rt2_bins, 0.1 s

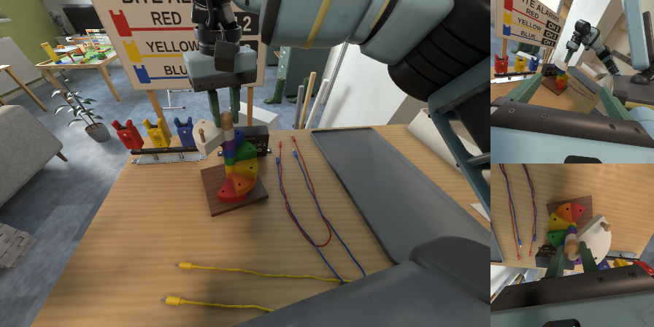R 529 -63 237, 1 0 -100, -16 99 0, 28. L 318 323 328, 46 -88 -7, -85 -46 23, 110. Base. Head -15 46. Camera 219 -21 421, 67 -18 -72, -26 -97 0

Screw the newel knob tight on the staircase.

0 128 128 128 128 128 83 254 128 128 128 128 128 128 0 128 128 128 128 128
